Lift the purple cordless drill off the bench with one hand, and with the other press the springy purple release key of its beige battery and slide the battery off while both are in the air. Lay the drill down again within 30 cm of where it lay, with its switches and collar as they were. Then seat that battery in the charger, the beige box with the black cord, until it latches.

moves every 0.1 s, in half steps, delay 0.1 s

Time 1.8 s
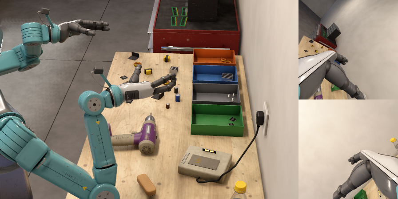C531 R500681581549487586587505452096t515488623i521606624m504606625e459755527 L453669637595500470470484406096t515512623i521394624m504394625e376713676

hold
R508510514491494505500t500506501i500494501m500494500 L501506504502502501500
R521526536474484512500t500510501i500490501m500489500 L505514511506508505500
R526540555461472516500t500512503i500492502m500494500 L507520517506512507500
R524548562453464518500t500502500i500499500m500499500 L508524519506514507500
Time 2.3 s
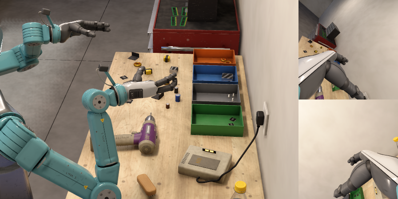C531 R503686587539504592592504460086t515497625i521597626m504598625e462751526 L454672639594504465466485407096t515512623i521394624m504394625e373715678

R517552558453460516500t500501500i500499500m500499500 L506528519509516508500
R506550550452456514500t500512501i500491501m500494500 L504534522510518507500
R496548545453452510500t500500499i500500499m500497500 L502536522508520506500
R486544539456448505500t500506500i500497500m500497500 L502538522508522506500
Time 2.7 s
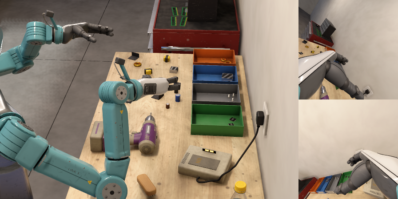C531 R503697598509538592599504489074t515504626i521592626m504595625e467743524 L454679643588511454455489411096t515512623i521394624m504394625e366720683

R478542533460446499500t501516499i500490500m500494500 L500540521506522505500e451522525
R472538527463444496500t500496500i500502500m500501500 L498540521505522503500
R469536524466442491500t500491499i500505499 L495540520502520501500
R466536520471442486500m500504500 L495540518500520500500
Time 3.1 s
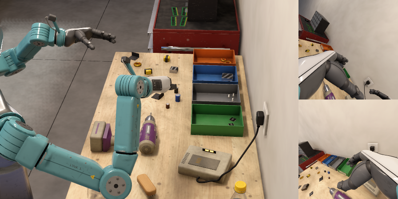C531 R497707604477562575596503527075t515503625i521593626m504594625e470738523 L454687646580514442442491419096t515512623i521394624m504394625e356725687

R464538519475442478500t500495499 L494540516500518500500
R464540519478442475500 L494540516498518499500
R464544519481444470500 L492540517495516497500
R464548521482446468500 L492540517493516496500
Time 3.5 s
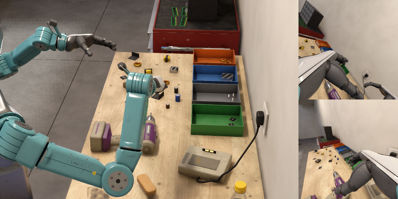C531 R489716607463578551577495563082t515498624i521595625m504595625e471736524 L452695649572513432432490427096t515512623i521394624m504394625e348731689

R465552523485446463500 L493540519490514495500
R464556525488448460500 L493542519490512495500
R464562527490450457500 L492542521488508493500e461518501
R462564528491452455500 L492542523486508494500e462518499
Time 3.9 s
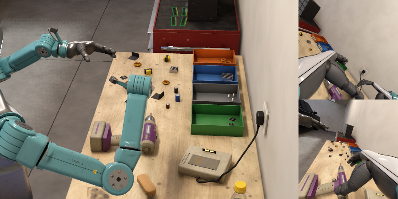C531 R482728611472591530546485588082t515498624i521595625m504595625e469739526 L450703653566504425426488434096t515512623i521394624m504394625e339736689

R462564528492454452500 L492542523486506494500e466520497
R460564528494454452500 L495540524486502494500e472520496
R456564529497454453500 L496538522486500496500
R455562530499456452500 L495534520486500496500
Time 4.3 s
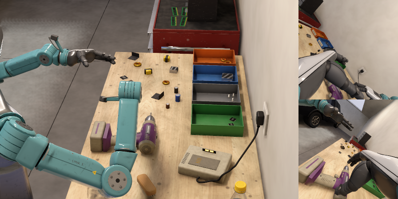C531 R475740616494598521513480597082t515498624i521595625m504595625e468742527 L449710657564495424424485437096t515512623i521394624m504394625e334739688

R457570525500462458500 L496530516489500497500
R468578518501472468500 L497528518491498496500
R479564508501482481500 L498520513493498498500
R490532503 L498510507496498499500
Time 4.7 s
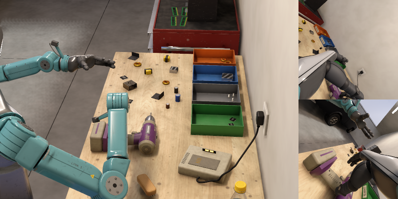C531 R468755621515596522484481597082t515498624i521595625m504595625e464748526 L448716661565487425424482438096t515512623i521394624m504394625e331741687

R498506501
hold
hold
hold
R501504502
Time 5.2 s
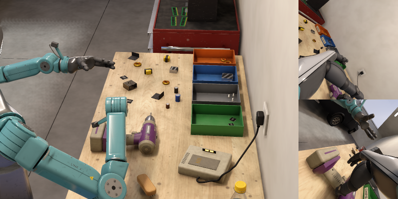C531 R468757621516596522481481596082t515498624i521595625m504595625e463750525 L448717661565486425424482437096t515512623i521394624m504394625e330742687

R507534508
R513564517500502500500
R514576519
R511570518
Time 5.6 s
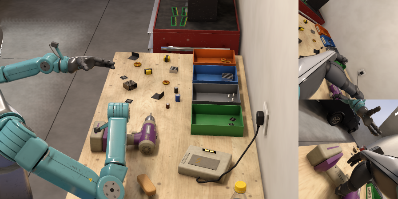C531 R469765623516596522482481597082t515498624i521595625m504595625e461752525 L448717661565486425424482437096t515512623i521394624m504394625e330742687

R510556512
R507542508
R506528505
R503518503
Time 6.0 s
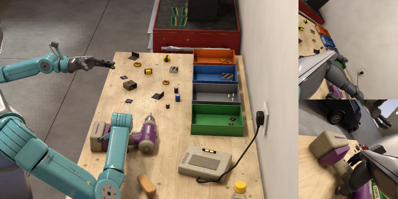C531 R471776626516596522482481597082t515498624i521595625m504595625e458756525 L448717661565486425424482437096t515512623i521394624m504394625e330742687

R501508502
hold
hold
Rt500504500i500496500m500497500
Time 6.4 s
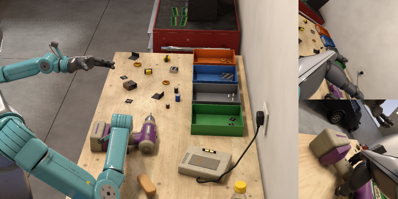C531 R471777626517596521482481597083t515498624i521595625m504595625e458756526 L448717661565486425424482437096t515512623i521394624m504394625e330742687

Rt500506500i500494500m500495500
Ri500494500 L502500499
Rt500507500i500494500m500495500
Rt501507500i500494500m500495500
Rt501507501i500494500m500495500
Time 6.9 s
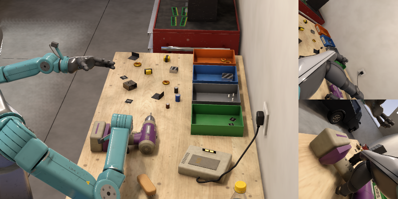C531 R471777626517596521482482597074t514500624i521588625m504590625e458756526 L448717661565486425424482437096t515512623i521394624m504394625e330742687

Rt501507501i500494500m500495500
Rt501507501i500495500m500495500
Rt501506500i500495500m500495500
Ri500495500m500495500
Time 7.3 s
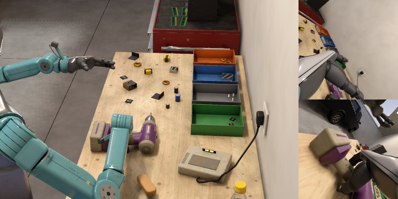C531 R471777626517596521482482597062t514505624i521581625m504584625e458756526 L448717661565486425424482437096t515512623i521394624m504394625e330742687

Rt501504500i500495500m500495500
Rt501505500i500495500m500495500
Rt501506500i500495500m500495500
Ri500496500m500495500
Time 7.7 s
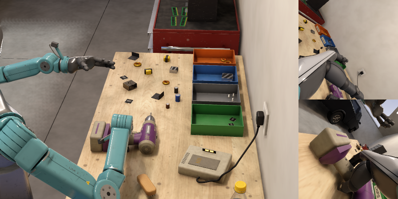C531 R471777626517596522482481597053t514508624i521575625m504578625e458756526 L448717661565486425424482437096t515512623i521394624m504394625e330742687

Rt501506500i500496500m500495500
Rt501506500i500496500m500495500
Rt501506500i500496500m500495500
Rt501505500i500496500m500495500
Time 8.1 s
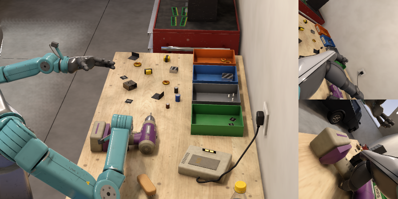C531 R471777626516596522482481597040t514515624i521569625m504571625e458756526 L448717661565486425424482437096t515512623i521394624m504394625e330742687

Rt501505500i500496500m500495500
Rt501505500i500496500m500495500
Rt501500500i500496500m500495500
Ri500496500m500495500
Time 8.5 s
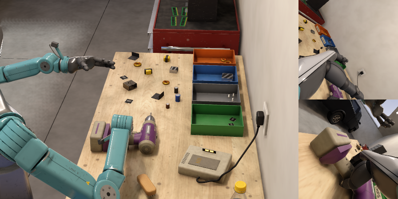C531 R471777626516596522482481597030t515519624i521564625m504565626e458756525 L448717661565486425424482437096t515512623i521394624m504394625e330742687

Rt500501500i501500500m500499500
Rt501516498i500493498m500496498
Rt503529492i499485494m500493496
Rt504537487i499479491m500489494
Rt503533488i499479491m500488494
